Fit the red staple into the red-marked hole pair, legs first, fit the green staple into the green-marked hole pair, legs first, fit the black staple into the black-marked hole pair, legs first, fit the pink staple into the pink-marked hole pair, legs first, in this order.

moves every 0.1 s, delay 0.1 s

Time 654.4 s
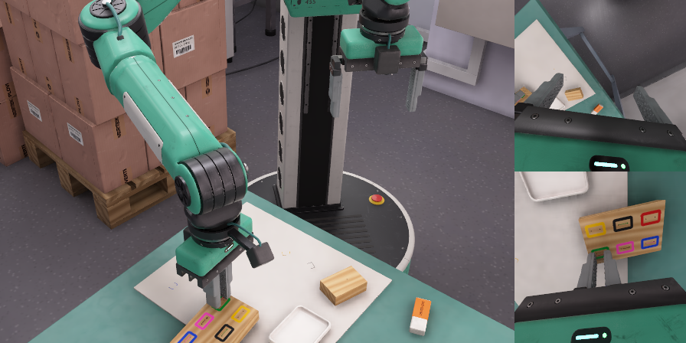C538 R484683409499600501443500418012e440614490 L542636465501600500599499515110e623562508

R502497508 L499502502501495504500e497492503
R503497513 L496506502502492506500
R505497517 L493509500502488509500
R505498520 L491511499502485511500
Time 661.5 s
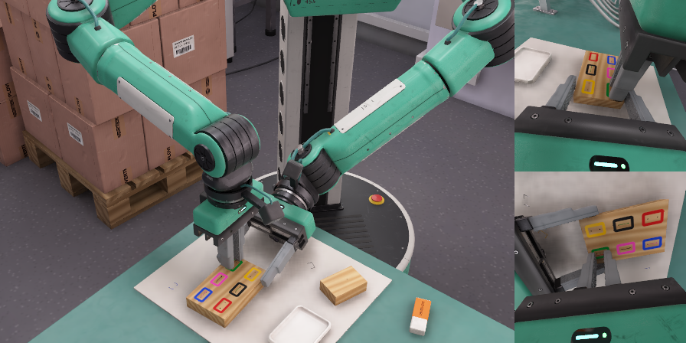C538 R488685430500600500442500418012e424615498 L490684425447533422417499556073e593618503

hold
hold
L501498501500500500493
hold
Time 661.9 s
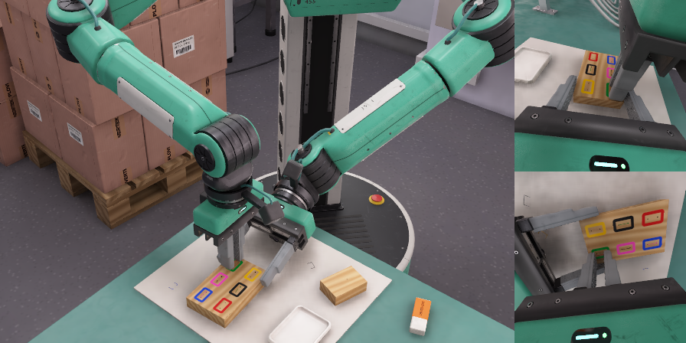C538 R488685430500600500442500418012e424615498 L490684425447534422417499556072e593617503

hold
L501498501500500500490
hold
hold
hold
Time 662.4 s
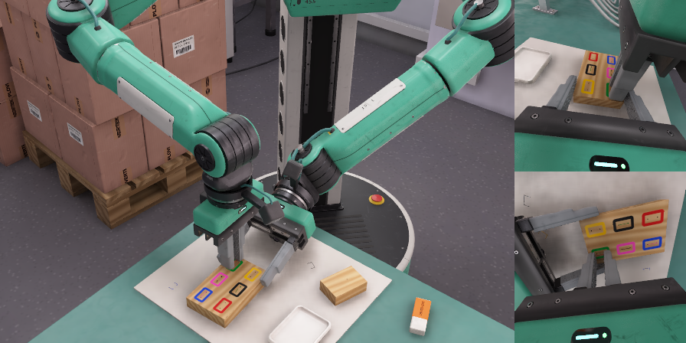C538 R488685430500600500442500418012e424615498 L491684425447534422417499556072e593617503

R501498501
hold
R501497501
hold
R501497501
hold
hold
R501497501
R501496501
R501495501
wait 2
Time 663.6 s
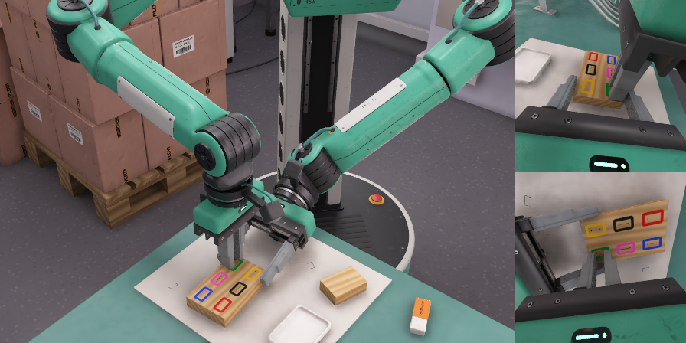C538 R488684430500600500443500418013e425615498 L491684425447534422417499556072e593617503

R500497501
R500499502
hold
hold
R501499501500500500505
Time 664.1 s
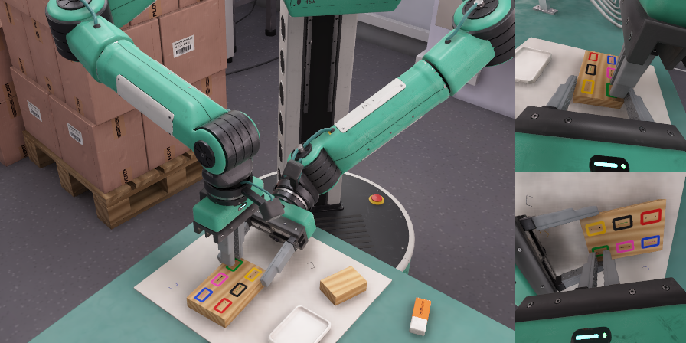C538 R488684430500600499443500418010e424614498 L491684425447534422417499556072e593617503

hold
hold
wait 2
R501499501500499501500
R501500501501497501500
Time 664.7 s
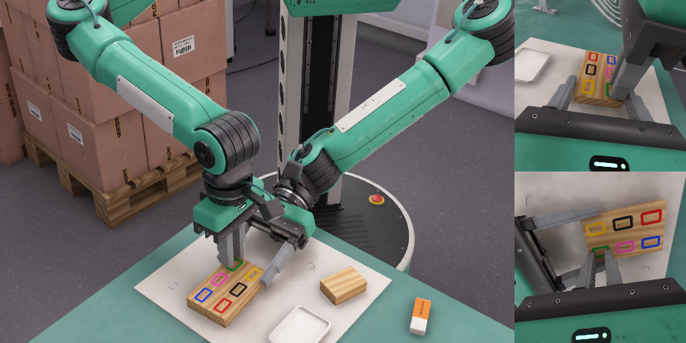C538 R488684430500600500443500418015e424614498 L491684425447534422417499556072e593617503

R501501501
R500502501
R500502502
R500501501
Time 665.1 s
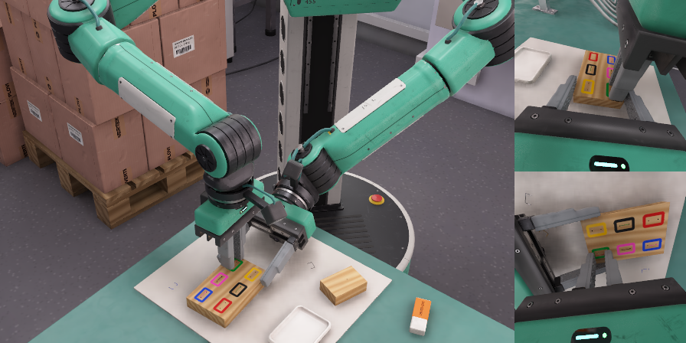C538 R488685430500600501445500417015e425615498 L491684425447534423417499556072e593617503

R501500501
hold
hold
hold
R500499501500500500496
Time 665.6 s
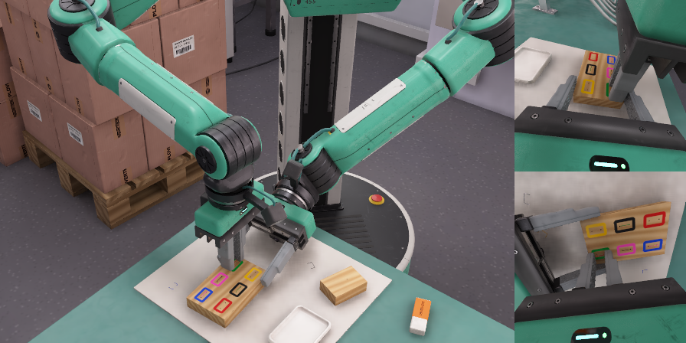C538 R488685430500600501445500417015e425615498 L491684425447534423417499556072e593617503

hold
hold
R501498501500500501497
R501498501500500501495
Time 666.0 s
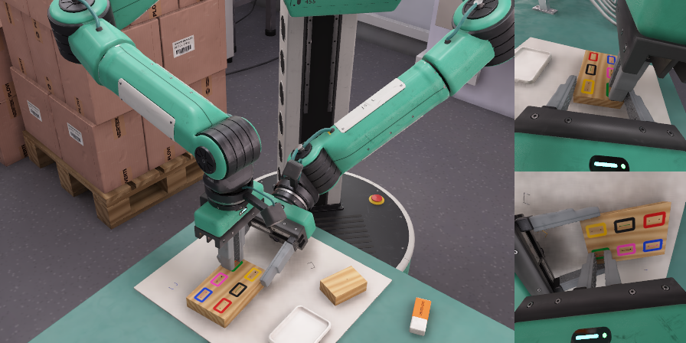C538 R488685430500600501445500417013e425615498 L490684425447534423417499556072e593617503

R501499501500500500500
hold
hold
hold
hold
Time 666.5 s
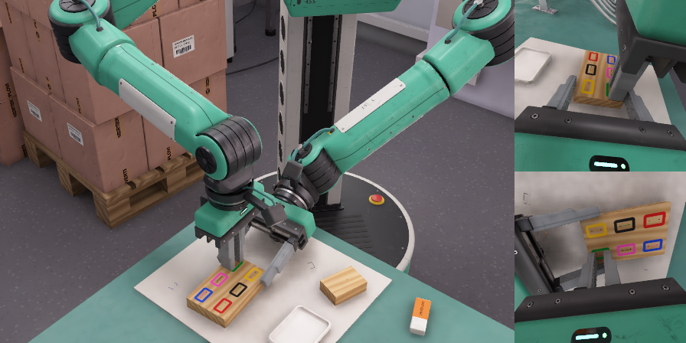C538 R488685430499600501445500417012e425615498 L491684425447534423417499556072e593617503

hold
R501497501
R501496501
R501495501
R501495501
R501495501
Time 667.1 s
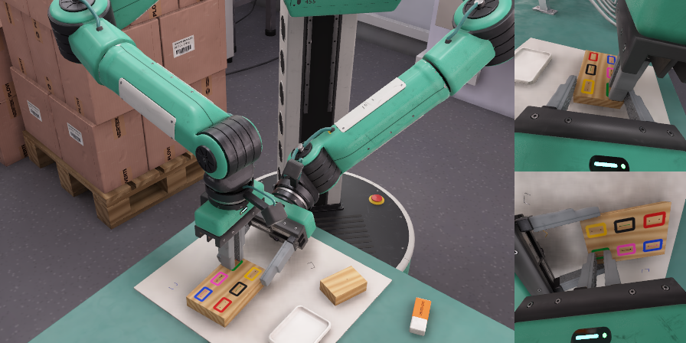C538 R488685430499600501445500417012e425615498 L490684425447534422417499556072e593617503

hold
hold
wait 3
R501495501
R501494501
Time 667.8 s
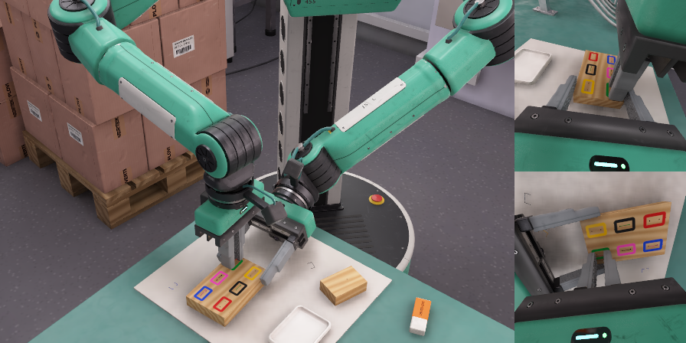C538 R488684430499600501445500417012e425615498 L490683425447534422417499556072e593617503

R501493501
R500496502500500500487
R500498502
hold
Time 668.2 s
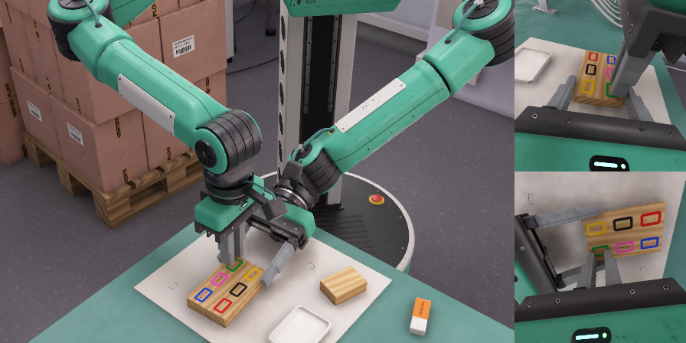C538 R488683430500600501445500417008e425614498 L491684425447534422417499556072e593617503

hold
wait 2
R501499501500500500515
hold
hold
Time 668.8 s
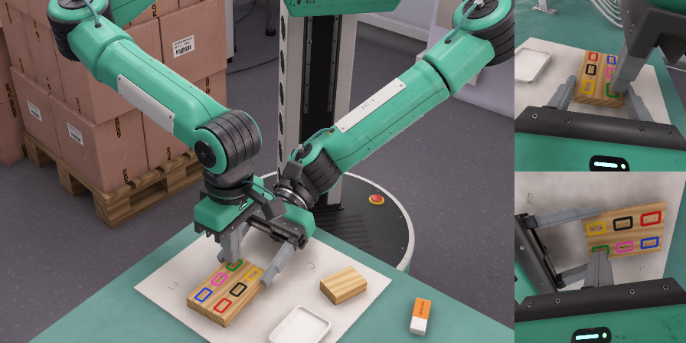C538 R488683430500600501445501417011e425614498 L491684425447534423417499556072e593617503

hold
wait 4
R500502502
R501503502
R501504501
